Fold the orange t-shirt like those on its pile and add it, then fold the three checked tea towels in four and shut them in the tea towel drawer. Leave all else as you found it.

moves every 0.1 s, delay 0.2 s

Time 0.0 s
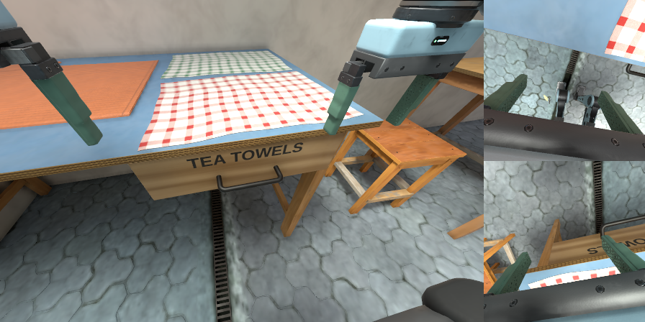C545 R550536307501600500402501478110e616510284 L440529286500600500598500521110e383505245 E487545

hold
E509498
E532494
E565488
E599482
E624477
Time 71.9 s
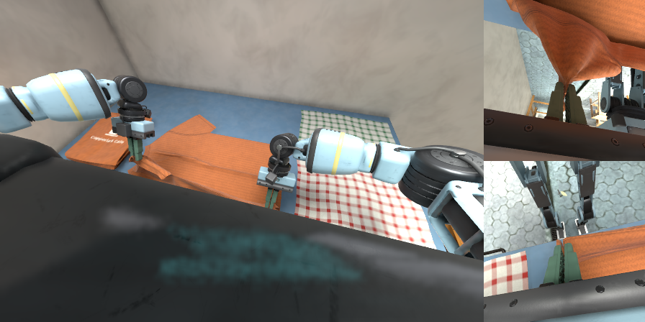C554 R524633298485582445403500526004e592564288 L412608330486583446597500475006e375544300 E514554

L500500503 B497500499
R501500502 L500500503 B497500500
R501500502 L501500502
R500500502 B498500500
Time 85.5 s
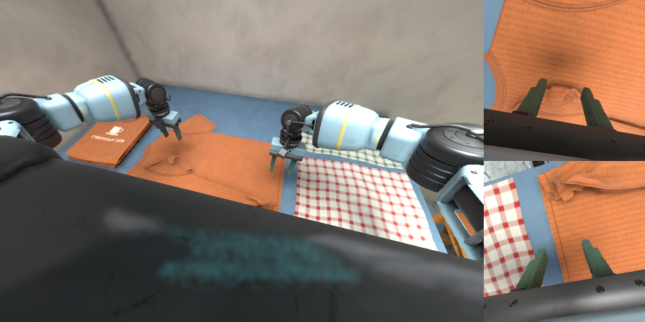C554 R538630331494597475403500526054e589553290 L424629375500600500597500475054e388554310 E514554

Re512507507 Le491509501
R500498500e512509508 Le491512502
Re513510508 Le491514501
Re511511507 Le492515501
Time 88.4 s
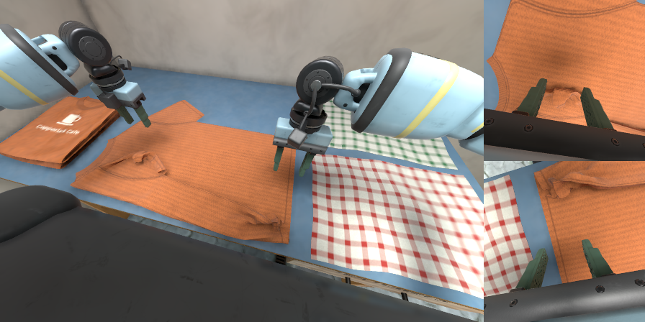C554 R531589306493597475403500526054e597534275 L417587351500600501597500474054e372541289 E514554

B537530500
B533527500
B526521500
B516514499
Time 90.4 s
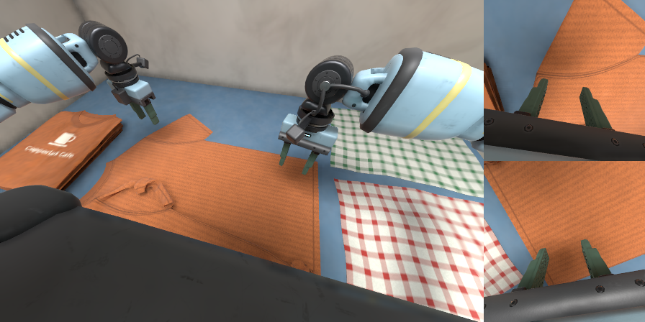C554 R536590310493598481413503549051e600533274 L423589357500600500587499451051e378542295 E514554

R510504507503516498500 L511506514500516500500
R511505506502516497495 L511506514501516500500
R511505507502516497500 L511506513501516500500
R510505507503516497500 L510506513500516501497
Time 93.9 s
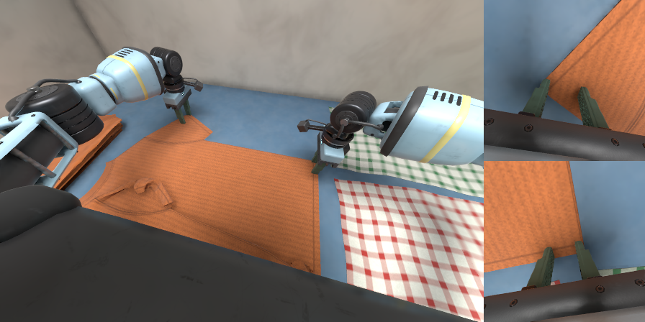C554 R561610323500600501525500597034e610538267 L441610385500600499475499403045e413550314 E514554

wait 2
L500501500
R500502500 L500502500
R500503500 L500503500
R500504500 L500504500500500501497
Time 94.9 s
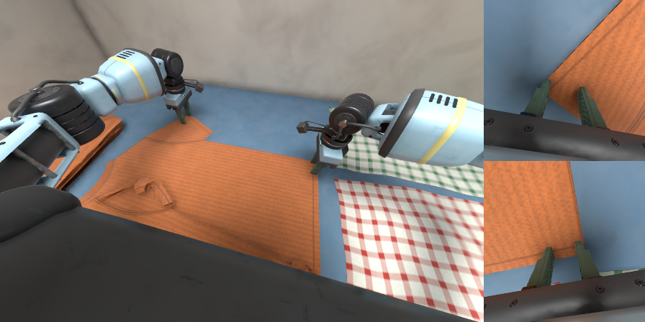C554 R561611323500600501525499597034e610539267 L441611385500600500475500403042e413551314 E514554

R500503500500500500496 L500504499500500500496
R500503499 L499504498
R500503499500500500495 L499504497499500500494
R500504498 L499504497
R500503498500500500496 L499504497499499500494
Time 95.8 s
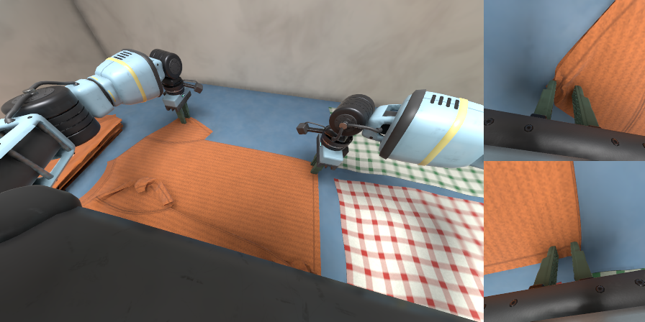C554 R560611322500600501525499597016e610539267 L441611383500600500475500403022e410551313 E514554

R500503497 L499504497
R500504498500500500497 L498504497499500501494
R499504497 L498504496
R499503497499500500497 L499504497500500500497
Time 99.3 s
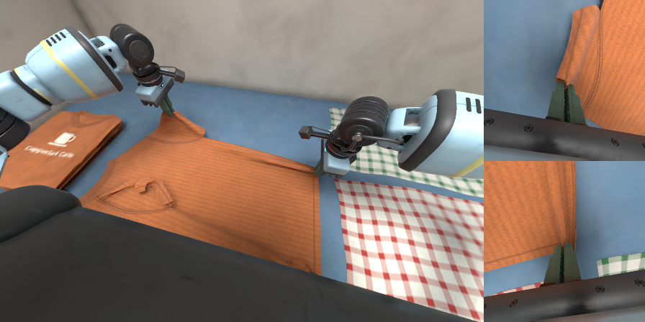C554 R559605314503599511525489596003e616534262 L437590366503599513475513404004e385544301 E514554

R498494492504500498500 L494482479505500498500e480496482
R498493493505500499500 L494482480505500498500e482495482
R499496492505500499500 L494485479505500498500e483496482
R499494493505500499500 L495483479506500498500e481494479
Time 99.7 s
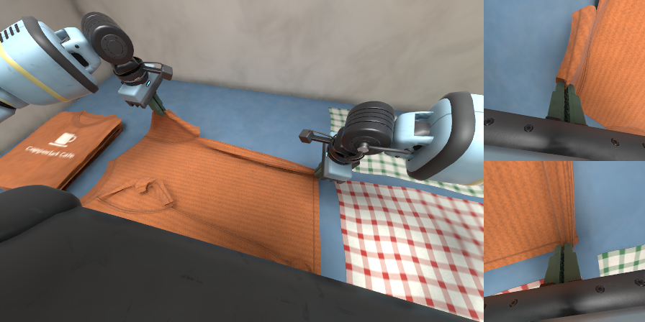C554 R558602312505598519525481595003e617532260 L434582358505598521475522406004e377541294 E514554

R498497491504500499500 L494485477506500499500
R498494492505500498500 L494484478506500499500
R498494492506500498500 L494484478506500498500
R498496492506500499500 L494486478506500498500
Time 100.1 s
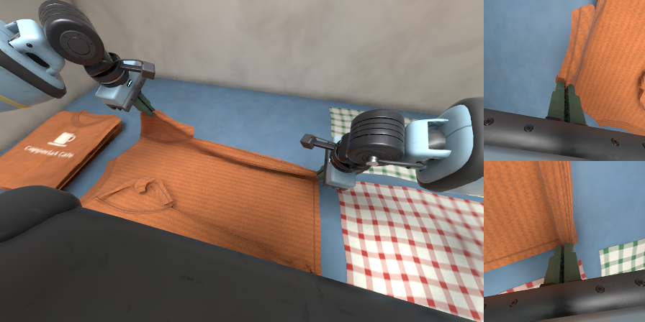C554 R557599308506596526524474593003e619531258 L432575348507595529476530408004e369539285 E514554

R498496492505500499500 L495486478506500498500
R499496494504501499500 L496489482504500499500
R499498496503501499500 L496493488503500499500
R499500498501500499500 L498497494
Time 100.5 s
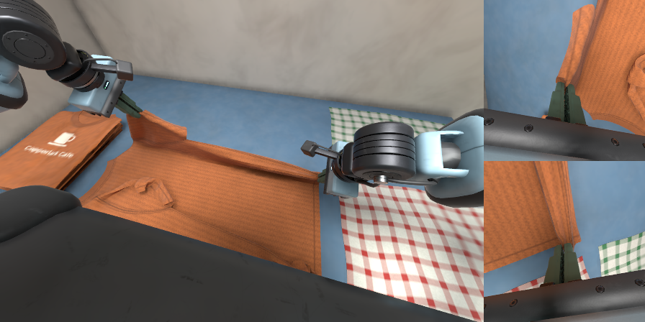C554 R556597305508594534524465591003e620530256 L429568338510592538477539411004e362537276 E514554

hold
hold
hold
hold
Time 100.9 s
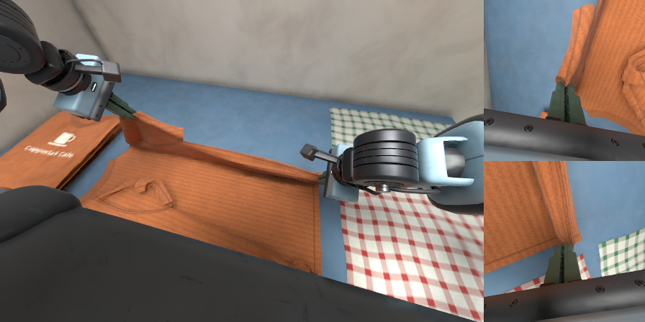C554 R556597303510593536524463590003e620530256 L428566335511591540477542412004e361537272 E514554

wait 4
L500500501
R501500501 L500500502 B498500500
R501500503e498496501 L500500503 B497500500
R501499504 L501499503 B496500500
R501499506 L502500505 B495500500
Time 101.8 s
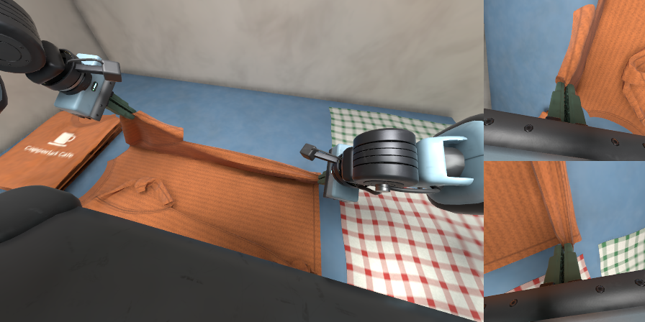C554 R556597304510593536524463590003e620530256 L428566335511591540477542412004e361537272 E514554

R502501507 L502500507 B493500500
R502500508 L502500508 B491500500
R502499508 L502499509 B490500500
R502500509 L502500510 B489500500
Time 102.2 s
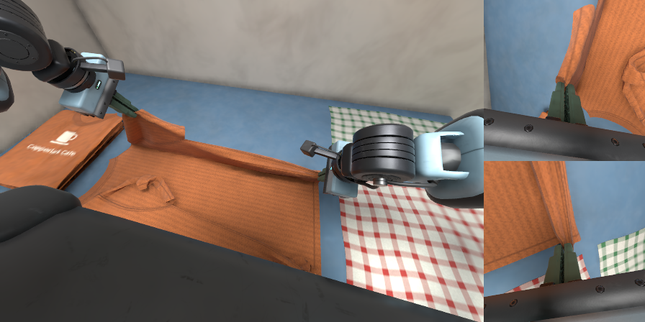C554 R556597306510593536524463590003e619529257 L429567338511591540477542412004e362537274 E514554

R503500512 L503500512 B488500500
R503500513 L503500513 B487500500
R504500513 L503500513 B487500500
R504500514 L504500513 B486500500
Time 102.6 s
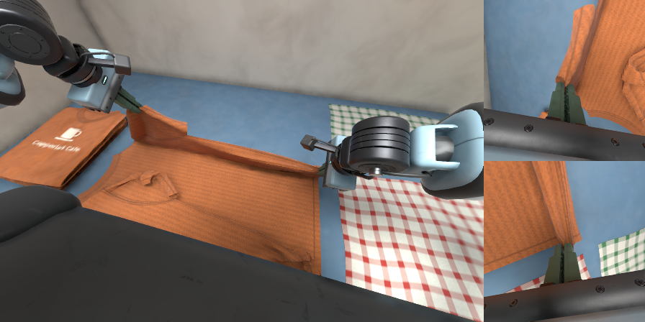C554 R557597310510593536524463590003e619530257 L430567342511591540477542412004e364538278 E514554

R504500515 L504500515 B485500500
R504500515 L504500515 B484500500
R504499515 L504500515 B483500500
R503499516 L504500516 B483500500
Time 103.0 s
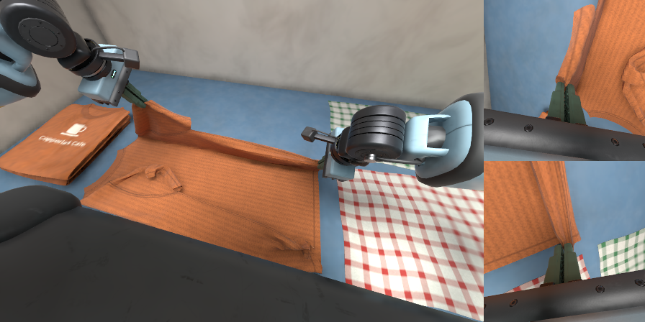C554 R559597316510593536524463590003e618530259 L432567348511591540477541412004e367538282 E514554

R504500516 L504500516 B483500500
R504501517501500500500e497498503 L504500517e507497509 B483500500
R504500517 L504500517 B483500500
R504499516 L504499516 B484500500
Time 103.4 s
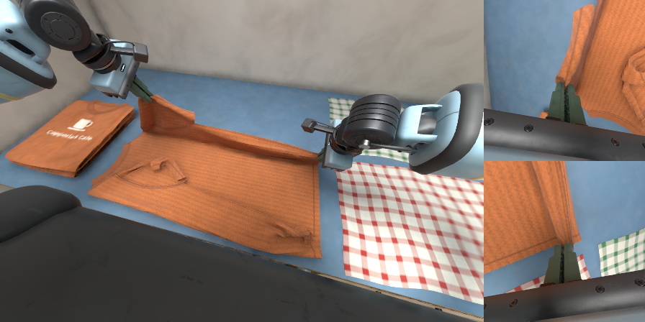C554 R561597323510593536524463590003e617531260 L433567355511591540477542412004e370539287 E514554

R504500516 L504500516 B484500500
R504501516 L504500516 B484500500
R504500515 L504499515 B484500500
R504499514 L504499514 B485500500
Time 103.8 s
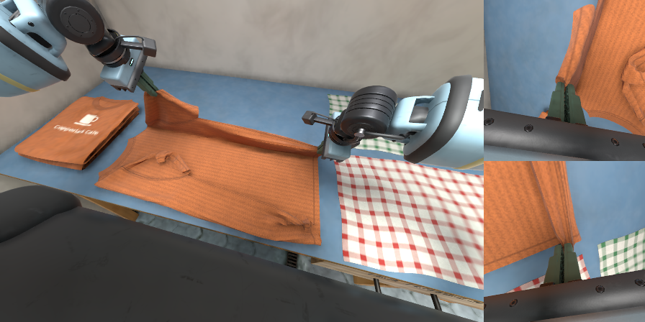C554 R563597330510593536524462590003e615531262 L435567362511591540477542412004e374538291 E514554

R503500513 L504500513 B486500500
R503501513 L503500513 B487500500
R503500512 L503500512 B487500500
R503499511 L503500511 B488500500
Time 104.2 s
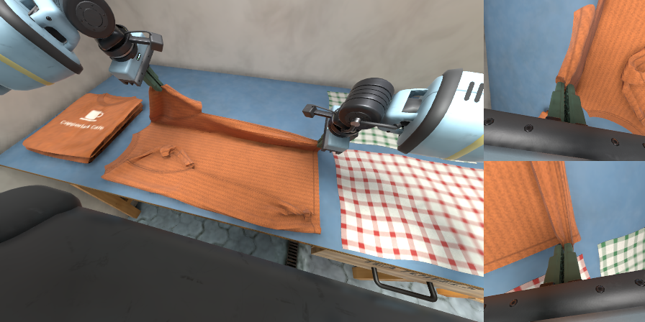C554 R564597337510593536524463590003e613532264 L437567368511591540477542412004e378538295 E514554

R502500510 L503500509 B490500500
R502500509 L502500509 B491500500
R502500508 L502500509 B492500500
R502500506 L501500506 B494500500
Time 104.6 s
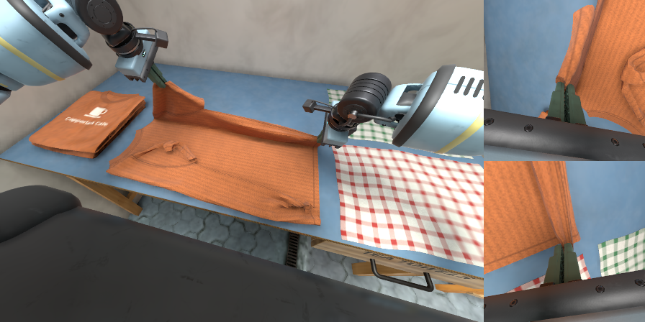C554 R565597342510593536524463590003e611532266 L438567373511591540477542412004e381538298 E514554

R501500505 L501499504 B495500500
R501501504 L501500504 B496500500
hold
L500500501
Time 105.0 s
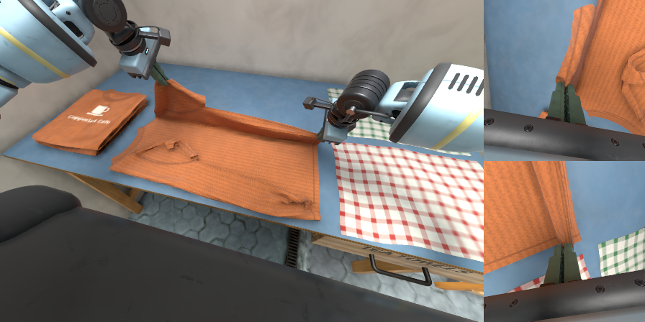C554 R566597344510593536524462590003e610533267 L439567376511591540478542412004e383538300 E514554

hold
hold
hold
hold
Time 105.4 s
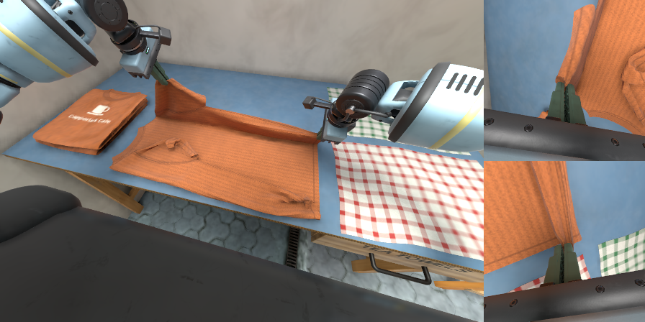C554 R566597345510593536524462590003e609533267 L439567376511591540477542412004e383538300 E514554

hold
hold
R500501499501500500500 L499503496501500500500
R500501498503500499500 L499507491503500499500
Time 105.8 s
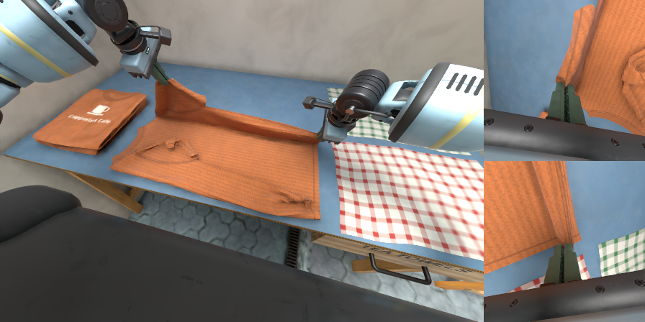C554 R566597345510593536524462590003e609533267 L439567376511591540477542412004e383538300 E514554

R500502497504500499500 L499510486504500499500
R500503496505500499500 L498512484505500499500
R501504495505500498500 L497514483505501499500
R500504495506500498500 L496515483505501498500
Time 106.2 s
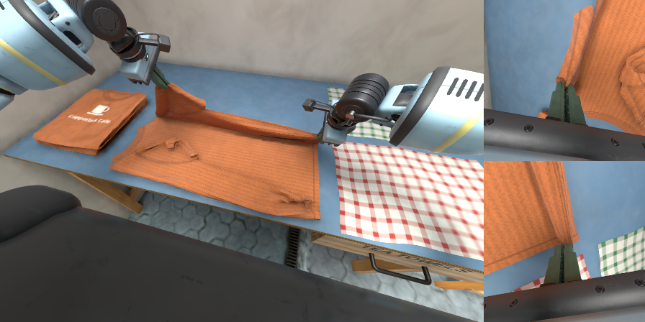C554 R566597344510591540523459588003e611533266 L439569373511589543478545414004e380540297 E514554

R499504495506500499500 L496515483505500498500
R499505495505500499500 L496515483504500499500
R499505495505500498500 L496515483504500499500
R499505495505500498500 L495515484504500499500
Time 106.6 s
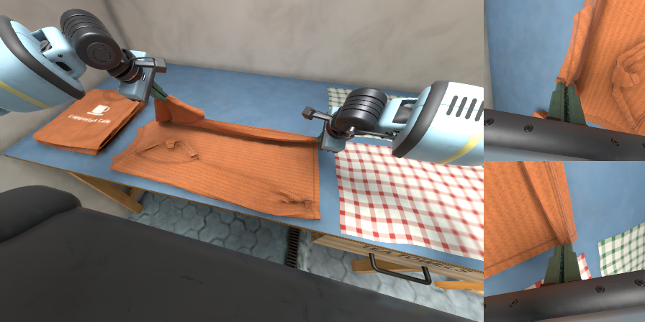C554 R566599342512587547522451584003e613534264 L437575366514585550478552417004e372542289 E514554

R499505495505500499500 L495515484504500499500
R499505495504500499500 L496515484505500498500
R499506495504500499500 L496515484505500498500
R499505495505500499500 L495516484504500499500
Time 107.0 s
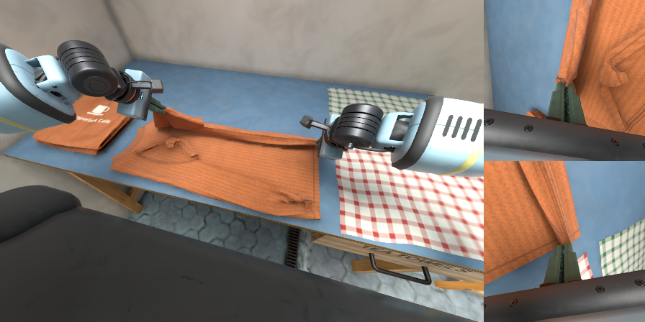C554 R566601340514583554521444580003e615536263 L435582358514582555479557421004e367544282 E514554

R498505495505500499500 L496516484504500499500
R499505495505500498500 L496516484504500499500
R499505495505500498500 L496516484504500499500
R499505495505500499500 L496517484504500499500
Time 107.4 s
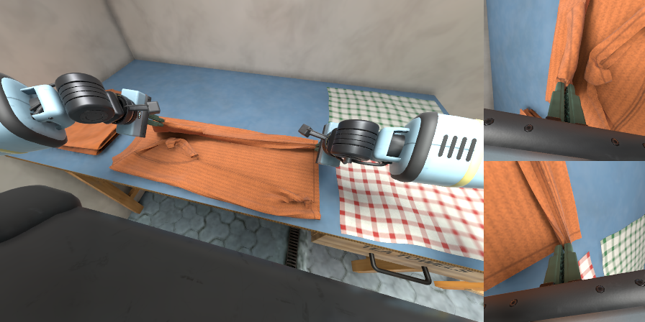C554 R565603338515579559520439576003e616538262 L433589352516578561480563425004e362544274 E514554

R499504495504500499500 L496517485504500499500
R499504495504500499500 L496517485504500499500
R498504496504500499500 L496517485504500499500
R498504496505500499500e500503500 L496517485504500499500
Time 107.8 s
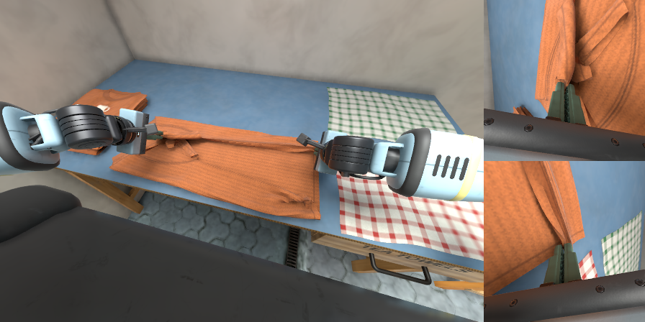C554 R565605335517574565519433572003e616541261 L432596345517574565481568429004e359544268 E514554

R499503496505500499500 L496517486504500499500
R499503496504500499500 L496517486504500499500
R499502496503500499500 L497514489503501499500
R500502498502500499500 L498510492
